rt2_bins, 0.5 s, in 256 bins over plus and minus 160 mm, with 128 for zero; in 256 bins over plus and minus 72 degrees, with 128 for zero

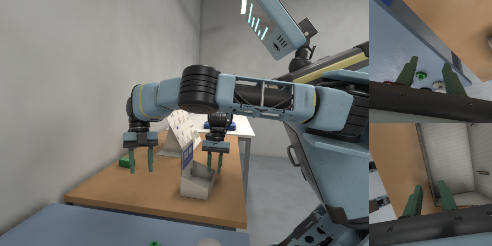R 383 -24 62, 0 29 -96, 100 -1 0, 30. L 591 222 132, -19 29 -94, -81 -59 -2, 48. Base. Camera 281 831 407, 26 -95 -17, -96 -27 2

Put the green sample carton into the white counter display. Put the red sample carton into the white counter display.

0 145 131 228 123 126 133 178 172 148 131 134 129 58 107 128 128 128
